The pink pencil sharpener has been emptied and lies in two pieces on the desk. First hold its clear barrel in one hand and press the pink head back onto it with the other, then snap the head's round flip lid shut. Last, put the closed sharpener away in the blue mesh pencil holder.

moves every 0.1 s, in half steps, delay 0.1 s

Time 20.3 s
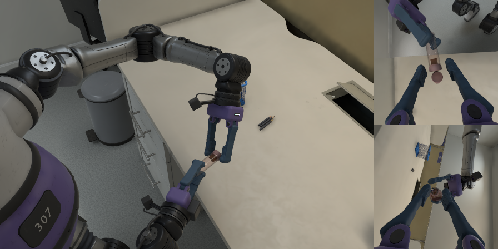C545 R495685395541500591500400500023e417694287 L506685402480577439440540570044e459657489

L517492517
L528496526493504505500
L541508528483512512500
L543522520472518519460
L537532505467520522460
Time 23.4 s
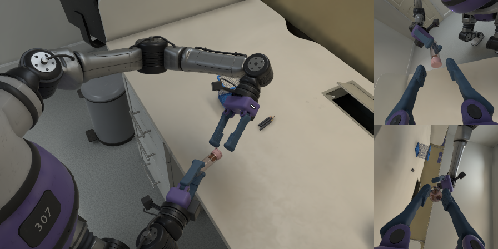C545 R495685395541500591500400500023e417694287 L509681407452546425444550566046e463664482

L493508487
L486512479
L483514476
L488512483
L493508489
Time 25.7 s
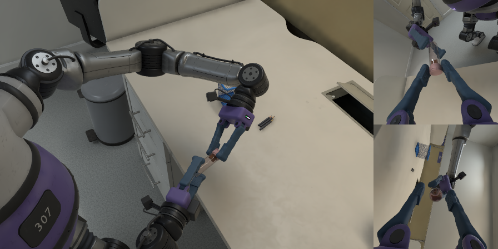C545 R495685395541500591500400500048e417694287 L506684402452546426445550567025e462666482

R480500461 L524498527506498502500
R468498441 L530496545518496507500
R457498432 L528492561532494511500
R452500432 L519490572547492515500
R456500446 L514490578557490515500e513452503
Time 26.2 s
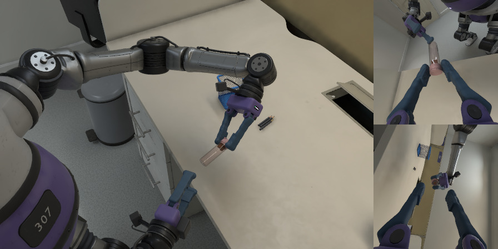C545 R490685384541500591500400500048e410695275 L511684410452551429441541570025e465662480

R469498465 L512490580560486515500
R483500483 L512490580560484512500e509456502
R494500495 L511490576559482510500e506446505
L510490573557482505500e504430508
R500500500 L512488577557480503500e501424508
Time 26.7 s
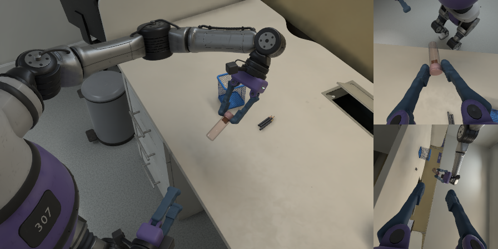C545 R481685373541500591500400500048e402696267 L515681431450575457429493570025e468649481

Re499500502 L513488583560476500500e498428506
L511488581559474497500e495436503
L511488581558474493500e495450503
L512490580557474490500e492464504
L512494580557474484500e492472506
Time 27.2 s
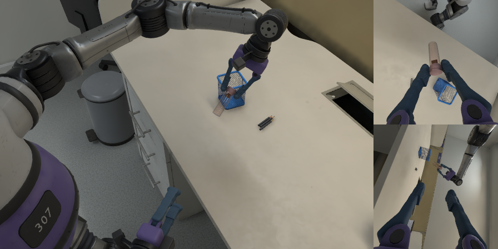C545 R481685373541500591500400500048e402696267 L518678453455589493416461538025e467631483

L514500581556474481500e488474508
L513506583555474477500e488482511
L514508581553474473500
L514508578550474471500
L513506575545476470500
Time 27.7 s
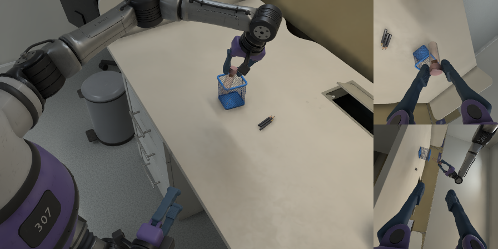C545 R481685373541500591500400500048e402696267 L522677479469588535405471489025e463625486

L511504566540482470500
L509504546528488479500
L506502528517492488500
L503500513509496495500
hold
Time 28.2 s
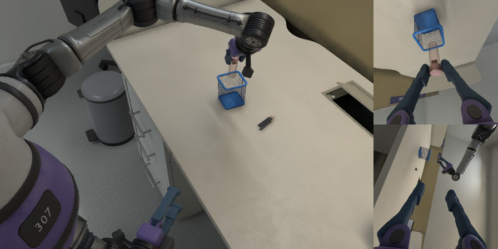C545 R481685373541500591500400500048e402696267 L524678494480580557405498469025e460627489

hold
L499512502
L497526503
L499542507e500504500
L500556510
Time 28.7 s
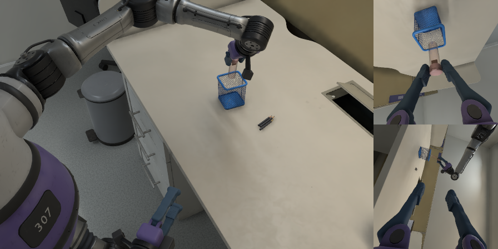C545 R481685373541500591500400500048e402696267 L524681495480578559405500468025e460628490

L500564510
L497566510
L497558510498500499500
L498550509
L499538504
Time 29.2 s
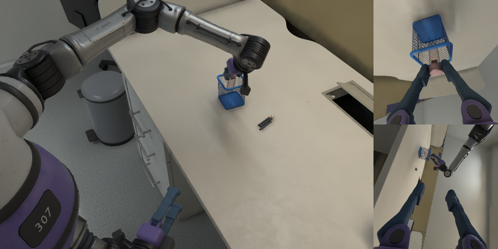C545 R481685373541500591500400500048e402696267 L524698498480578559405500468025e461632489

L500528503
L499516502
L499510502
hold
hold
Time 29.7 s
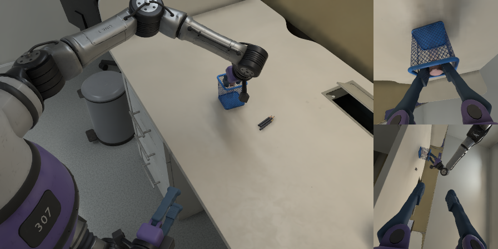C545 R481685373541500591500400500048e402696267 L524705499480579558405500468025e462635489

hold
L500500500500500500510
L500500500500500500508
hold
hold
L500498500
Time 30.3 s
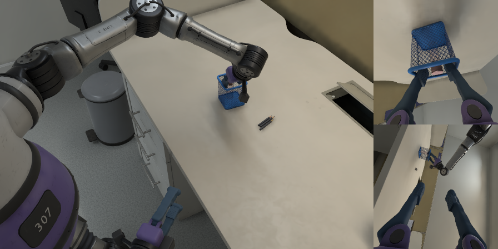C545 R481685373541500591500400500048e402696267 L524705499481579558405500468033e462635489

L501492498
L501478496
L502458494
L501440493500500500529e495476503
L502424491e496470502
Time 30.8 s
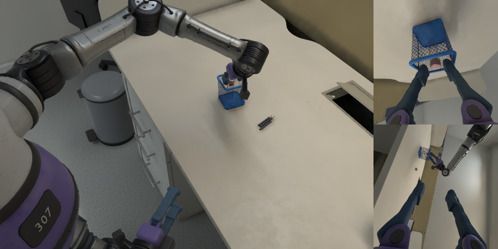C545 R481685373541500591500400500048e402696267 L524702498481579558405500468033e461633489

L503416490
L503418490
L502432491
L502452494
L503474497
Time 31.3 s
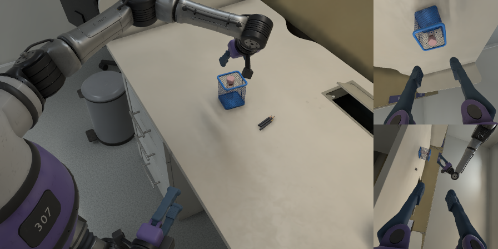C545 R481685373541500591500400500048e402696267 L525679495481579558405501468062e460627490

L501490498
hold
hold
hold
hold
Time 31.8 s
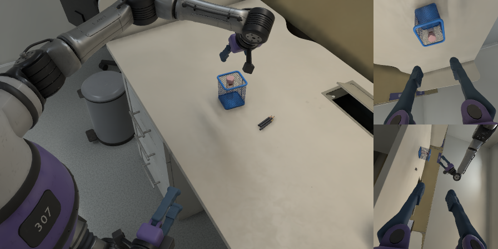C545 R481685373541500591500400500048e402696267 L525675495481579558405500468062e460626489

hold
hold
hold
hold
hold
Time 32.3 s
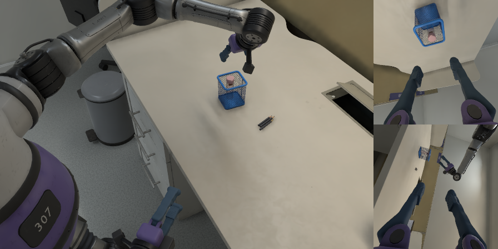C545 R481685373541500591500400500048e402696267 L525675495481579558405500468062e460626489

done
